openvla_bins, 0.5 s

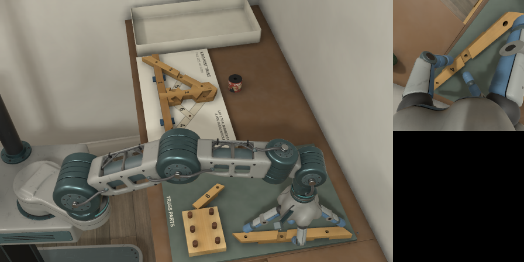R 256 258 1205, 2 68 73, -6 -73 68, 38, tips 0 -29 157, 124 0 138, 0 28 157, -124 0 138. Base. Camera 1115, -2 -68 -73

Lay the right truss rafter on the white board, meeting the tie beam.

128 140 140 128 128 128 53 128 130 127 126 128 129 128 124 127 129 128 129 128 128 128
